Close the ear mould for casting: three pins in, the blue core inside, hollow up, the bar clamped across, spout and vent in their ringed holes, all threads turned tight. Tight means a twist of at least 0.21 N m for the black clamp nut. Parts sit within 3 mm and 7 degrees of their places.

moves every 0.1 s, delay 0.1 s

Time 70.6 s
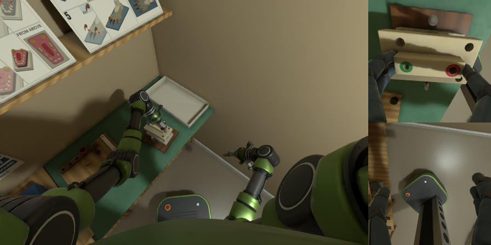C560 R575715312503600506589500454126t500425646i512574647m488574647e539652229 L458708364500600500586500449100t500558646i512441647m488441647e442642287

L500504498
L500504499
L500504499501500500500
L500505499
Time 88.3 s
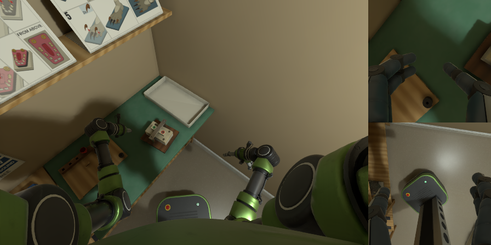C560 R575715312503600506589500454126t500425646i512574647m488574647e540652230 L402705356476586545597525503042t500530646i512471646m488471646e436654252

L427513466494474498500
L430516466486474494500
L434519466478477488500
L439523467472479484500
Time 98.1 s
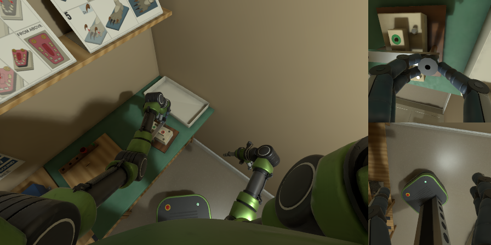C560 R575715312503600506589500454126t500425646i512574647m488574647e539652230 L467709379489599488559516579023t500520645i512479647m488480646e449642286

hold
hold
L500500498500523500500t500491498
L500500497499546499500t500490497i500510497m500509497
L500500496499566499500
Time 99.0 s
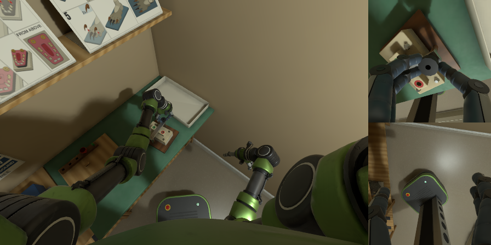C560 R574715312503600506589500454126t500425646i512574647m488574647e539652230 L466709378483599498597517516023t500521645i512480646m488481646e448639291

L499500496499578499500
L498500497499578500500
L498500497499578500500
L498500497499578501500
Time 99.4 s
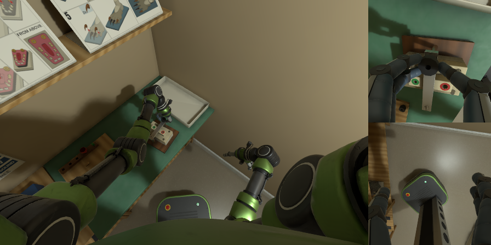C560 R575715312503600506589500454126t500425646i512574647m488574647e539652230 L466709377488599511577516439023t500521645i512480646m488481646e449634298

L498500497499575501500
L498500497499556501500
hold
hold
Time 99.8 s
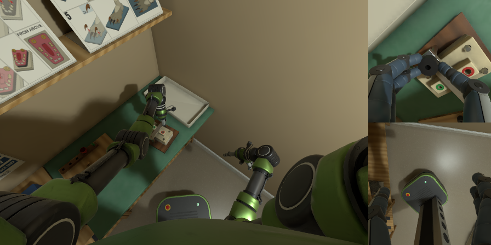C560 R575715312503600506589500454126t500425646i512574647m488574647e539652230 L466709377499599517511517402023t500520645i512480646m488481646e452630302

hold
hold
hold
L501500498500493501500t500493498i500508498m500507498
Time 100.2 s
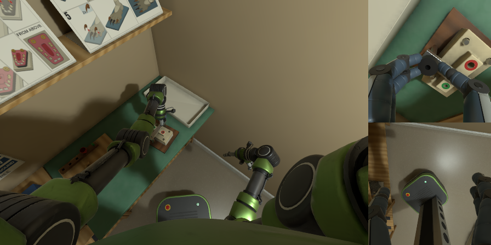C560 R575715312503600506589500454126t500425646i512574647m488574647e539652229 L466709377501599516499516401023t500520645i512480646m488481646e453629302

L502501498500483501500t500498499i500503499m500502499
L503501498500465501500t500501500i500499500m500499500
L503501498500448500500t500502500i500498500m500498500
L502501499500436500500t500503500i500496500m500498500
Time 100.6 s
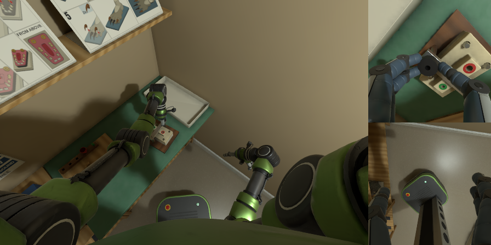C560 R575715312503600506589500454126t500425646i512574647m488574647e539652229 L466709377498599516513516402025t500521645i512479647m488479647e452629302

L501500499500430500500t500503500
L500499500500428500500
L501498500501428499500
L501498501501428499500t500501500m500499500
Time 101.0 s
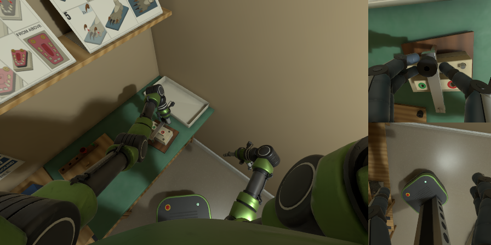C560 R575715312503600506589500454126t500425646i512574647m488574647e539652229 L466709377487599510573517433031t500524645i512476647m488476647e450633299

L501499500501429499500
L500499501501428499500
L500499501501429499500
L500499501501428499500
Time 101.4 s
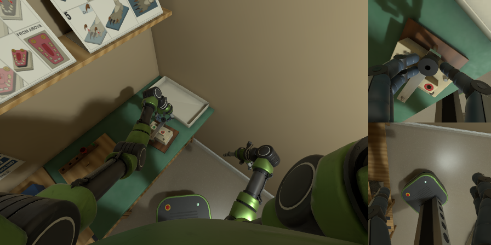C560 R575715312503600506589500454126t500425646i512574647m488574647e539652229 L467709377483599499599517503033t500525645i512475647m488476647e449638292

L500499500501429499500
L499499500501428500500
L499499501502432500500
L500499501502450500500
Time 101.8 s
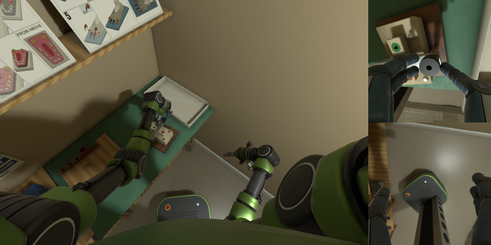C560 R575715312503600506589500454126t500425646i512574647m488574647e539652230 L466709378488599488569517571033t500525645i512475647m488475647e449642287

L500499501502471500500
hold
hold
L500500498500499500500
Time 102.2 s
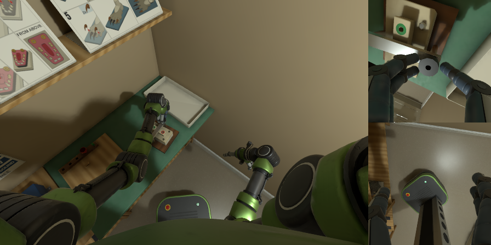C560 R575715312503600506589500454126t500425646i512574647m488574647e539652230 L466709378494599485533516593033t500526645i512475647m488475647e450643285

hold
hold
L499499499500501499500t500496500i500504500m500505500
L499498499500503499500t500495500i500505500
L499498499500511499500i500505500m500505500
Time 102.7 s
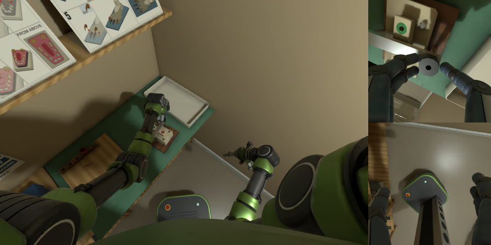C560 R575715312503600506589500454126t500425646i512574647m488574647e539652230 L466709378494599485532516593031t500525645i512476647m488476647e450643285

L500498499500523500500t500501500i500505500m500505500
L501499498500542500500t500501500i500501500m500506500
L501499498500561500500t500496499i500502499m500502499
L501499498500574500500t500490497i500505498m500503498
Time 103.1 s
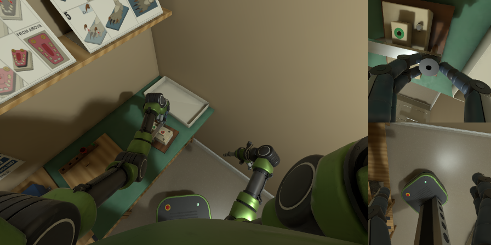C560 R575715312503600506589500454126t500425646i512574647m488574647e539652230 L466709378492599486550516585026t500524646i512480647m488482647e449643285

L501499498500580499500t500486495i500508497m500505497
L501499497500582499500t500487496
L501499497500583498500m500506498
L500498496500584498500t500489497
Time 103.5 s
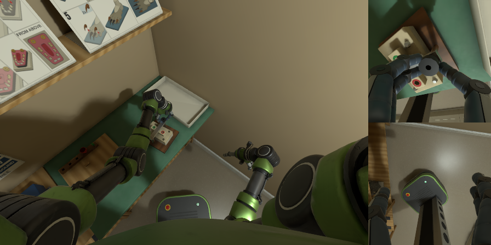C560 R574715312503600506589500454126t500425646i512574647m488574647e539652229 L466709377483599496596517524023t500521645i512480646m488482646e448640290

L499498496499584499500t500490497i500509497m500507498
L499498497499584499500
L499498497499583500500
L499498497499583500500
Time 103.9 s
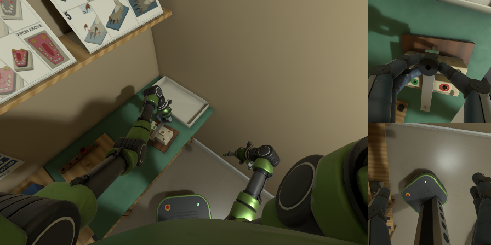C560 R575715312503600506589500454126t500425646i512574647m488574647e539652230 L466709377487599511578517440023t500521645i512480646m488482646e450634298

L498498497499579500500
L499498497498559501500
L500498497498535501500
hold
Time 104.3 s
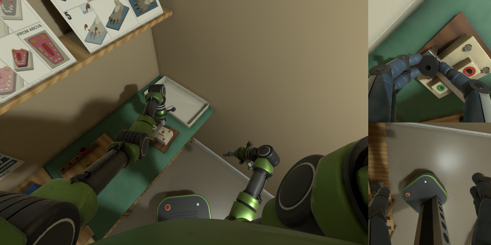C560 R575715312503600506589500454126t500425646i512574647m488574647e540652229 L466709377500599517509517402023t500521645i512480646m488481646e452630302

hold
hold
hold
L502498497500492501500t500493498i500507498m500506498
